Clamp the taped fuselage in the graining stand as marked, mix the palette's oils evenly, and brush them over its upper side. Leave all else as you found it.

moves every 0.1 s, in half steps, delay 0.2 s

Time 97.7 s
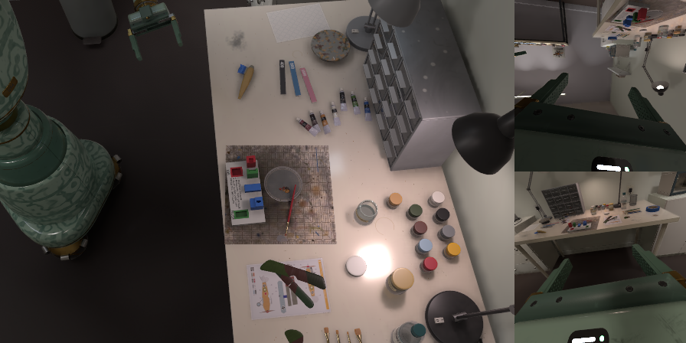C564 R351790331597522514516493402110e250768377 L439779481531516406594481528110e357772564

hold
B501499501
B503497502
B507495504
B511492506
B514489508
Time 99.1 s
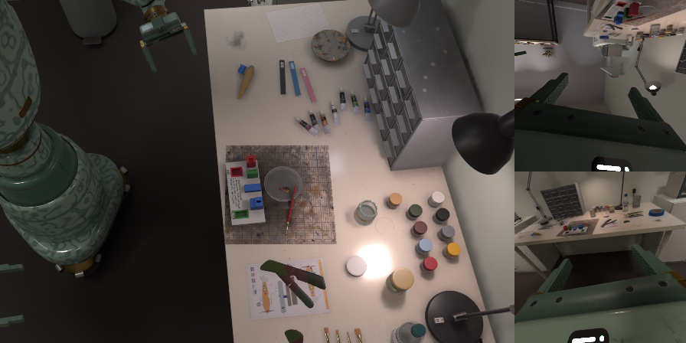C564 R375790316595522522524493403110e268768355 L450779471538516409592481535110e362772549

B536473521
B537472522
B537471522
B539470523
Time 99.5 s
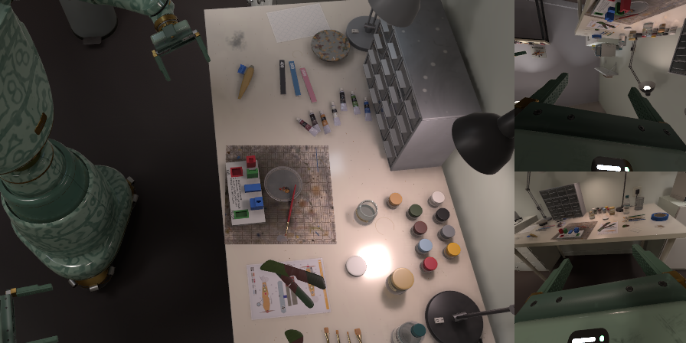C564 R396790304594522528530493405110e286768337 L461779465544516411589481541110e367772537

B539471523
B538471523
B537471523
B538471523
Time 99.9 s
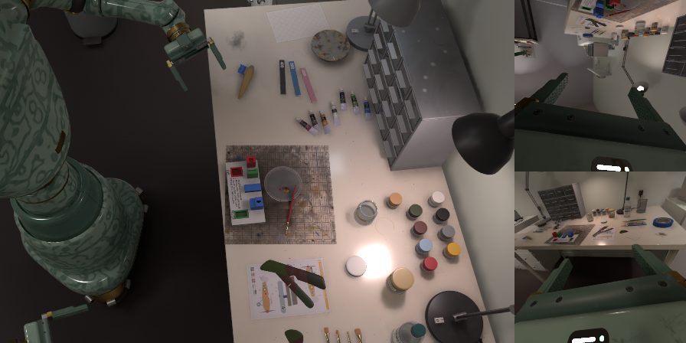C564 R419790293591522534536493407110e307768319 L472779458550516415586481547110e374772523

B537473521
B535474520
B533475520
B531476519
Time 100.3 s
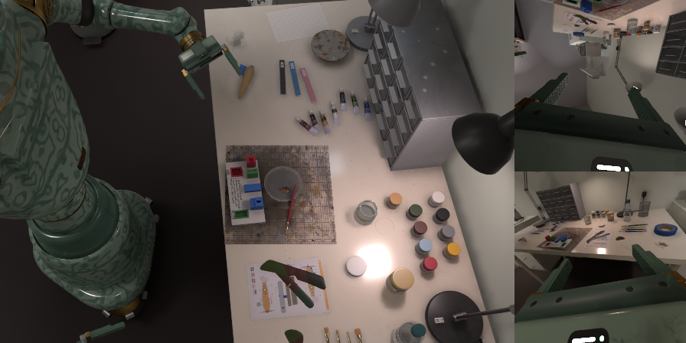C564 R442790285589522540543493410110e328768302 L484779452555516418583481553110e381772511

B529478517
B527479516
B524481515
B520484513
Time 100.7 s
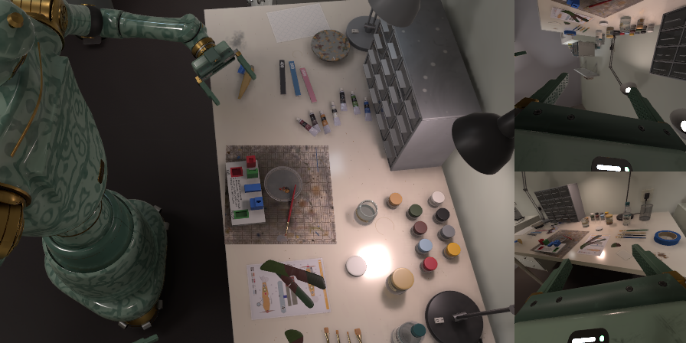C564 R461790279587522545548493412110e347768289 L494779448560516421580481557110e388772501

B518486511
B515488508
B511491506
B508494505
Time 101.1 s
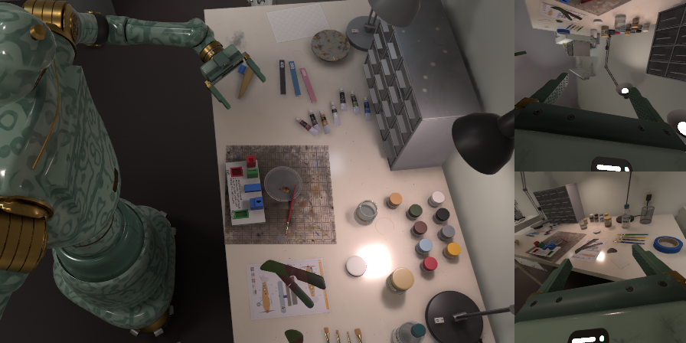C564 R474790275585522548551493414110e361768281 L500779446563516424578481560110e393772494

B504497503
hold
hold
hold
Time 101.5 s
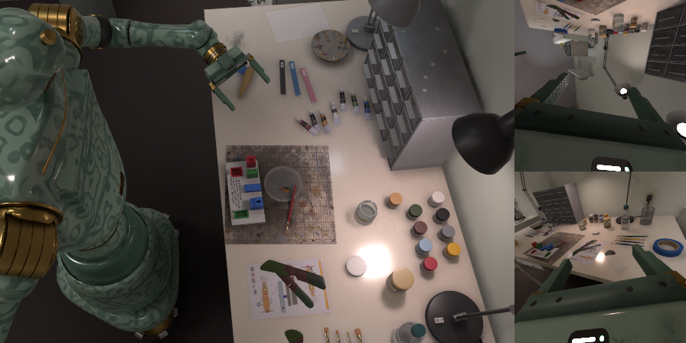C564 R478790274584522549552493415110e366768278 L502779445564516425577481561110e395772492

hold
hold
R500506500e500502496 L500506500e500498510
R500520500e500510494 L500522500e502504520
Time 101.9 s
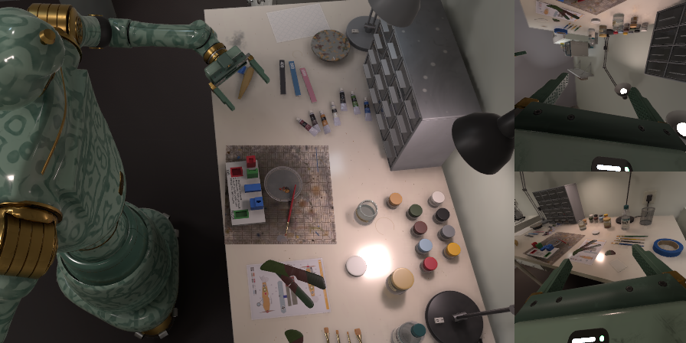C564 R478790274584522549552493415110e366768278 L502779445564516425577481561110e395772492

R500538500e500524494 L500538500e503516522
R500548500e502532496 L500548500e502526518
R500552500e504534498 L500554500e502530512
R500546500e502534500 L500546500e502530510
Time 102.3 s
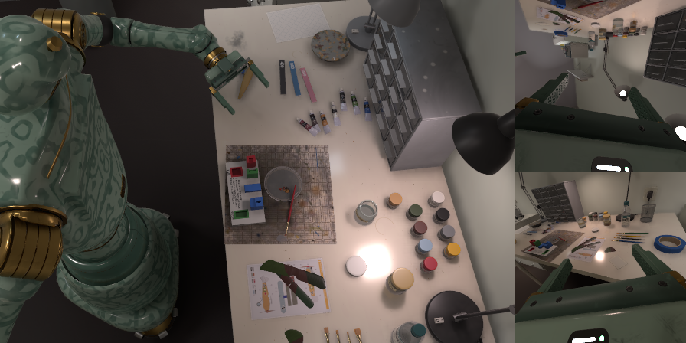C564 R478798274584522549552493415110e366773277 L502787445564516425577481561110e396775495

R500538500500500502500e502532500 L500538500e502530512
R500536500e500532500 L500536500e502530512
R500538500500500500500e502534500 L500538500e502532510
R498538500e502534502 L498538500e502530510
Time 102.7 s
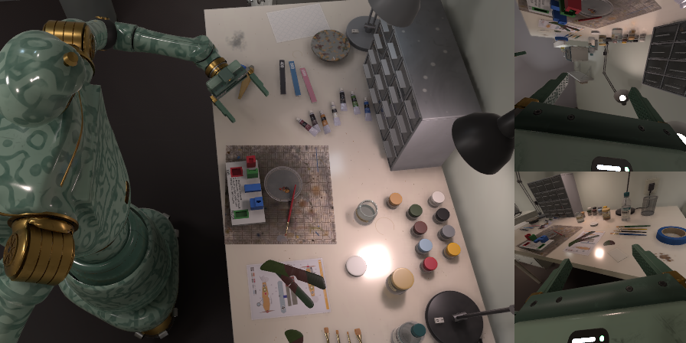C564 R478806274584523549552493415110e367778277 L502796446564516425577481561110e396780497

R498530500e500530502 L498530500e502526514
R500516500500500498500e498522500 Le502516514
R500504500
hold
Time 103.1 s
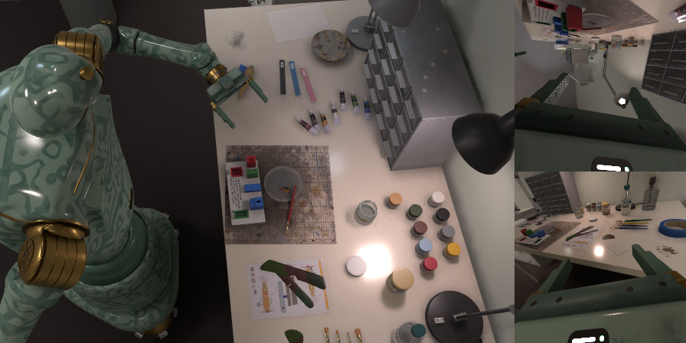C564 R478814274584522549552493415110e367785277 L502803446564516425577481561110e396786500

hold
hold
hold
R498500508508502498500 L502504500506504498500
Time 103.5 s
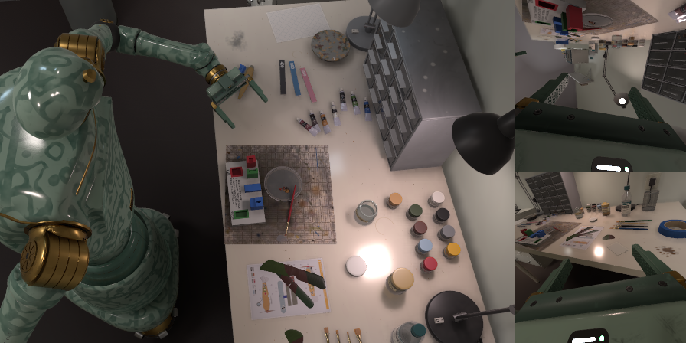C564 R478814274584522549552492415110e367786277 L502803446564516425577481561110e397787501

R498500516518504498500 L504506500514510496500
R497498526530510495500 L508510500526518493500
R495498536542516495500 L512514502538526489500
R493498546556524497500 L514518504550534487500
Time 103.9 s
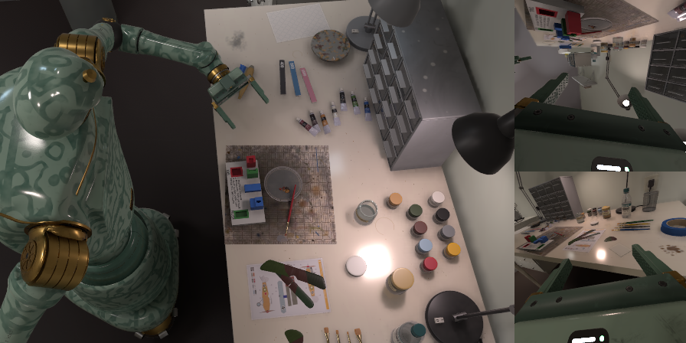C564 R477814277586516549550500413110e366788279 L503804445560520423579475555110e398786501

R491500552566530498500 L514520508558540485500
R491502552568534504500 L514522514560544483500
R491506550566534512500 L512522516560546483500
R487512552563532522500 L510520518560546485500
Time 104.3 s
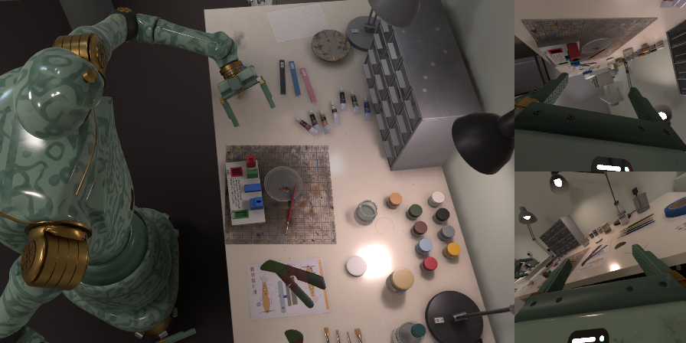C564 R476814287594496534533538413110e362795297 L506808446542544421585451518110e411780505

R485518558561528529500 L511518522560546487500
R486524568559520533500 L511516526560548489500
R488530576555510535500 L509516526558548489500
R490534586555494535500 L509514528558548491500
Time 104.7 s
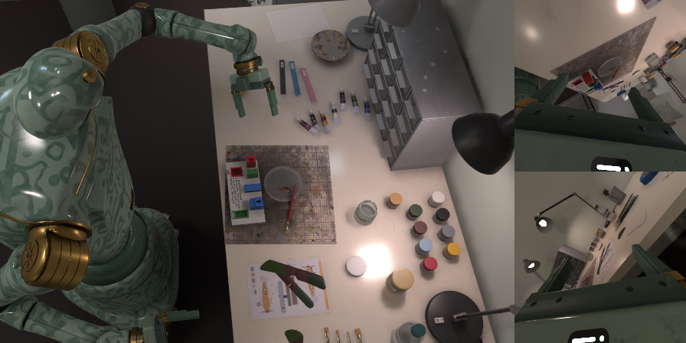C564 R473817299599503510504578438110e355793316 L509813451522574436576445464110e425775505

R492536598553482535500 L509510532558550493500
R497536608539478535500 L509508532558550497500
R497536618523476533500 L509506536558550499500
R495534626509474528500e594522396 L507502538560552499500
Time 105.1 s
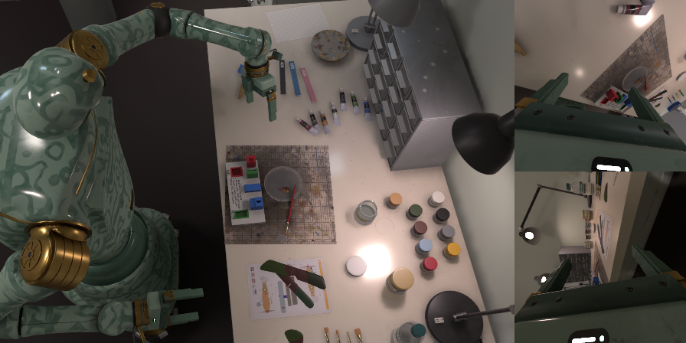C564 R472824319595524521483594472110e351786302 L511816457510594467550467420110e437771502

R491532628499472524500 L507500540560552501500
R491526630497470524500 L507498540558552503500
R493520628495468524500 L507494540558550505500e527500477
R493510626495464524500 L507490540560550507500
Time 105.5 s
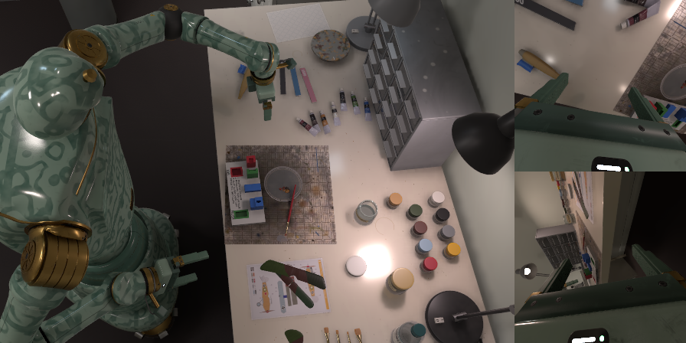C564 R471831347583540538469591473110e369791280 L512816466505600508513508401110e446768497

R491500624493460524460 L507488540560550509500
R493488616491460524460 L505486538558550511500
R495476610489460524460 L503484540558550513500
R494460602486458520460 L503484538556550515500
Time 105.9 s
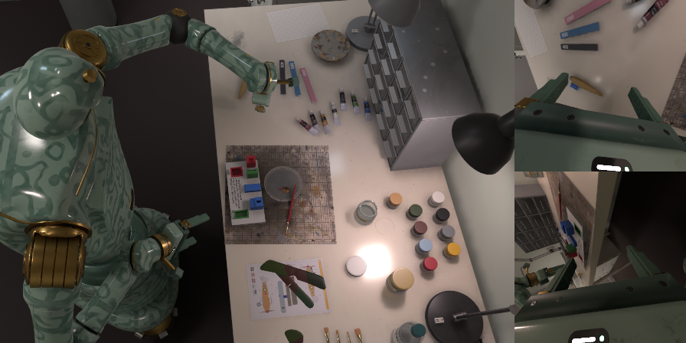C564 R469833374563556554461583460077e393802281 L514814475511587548475549417110e451767493

R496444592482458514476 L501488536556550519500
R512426578478462499500e604518597 L495494536553548523500
R532414563476468483500e597506604 L491500536547548529500
R551422555465474467500 L487508534539548535500
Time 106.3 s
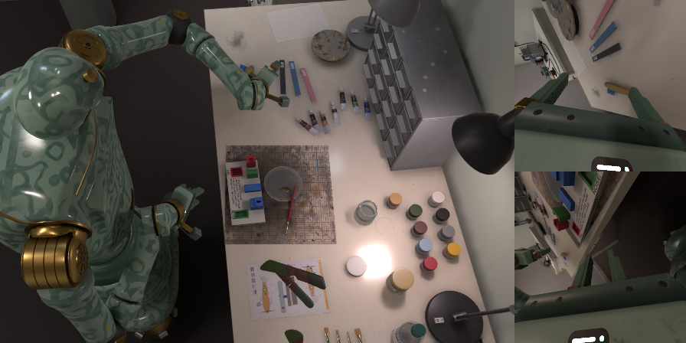C564 R467824395538570561465572440029e417810296 L515811483526563574442571460110e451768493

R565440548457478455500 L483514534529546541500
R569464544451486451500 L477518537517542548500
R569486542447492449500 L473518535507540552500
R559508541445498447500 L467516533499534556500
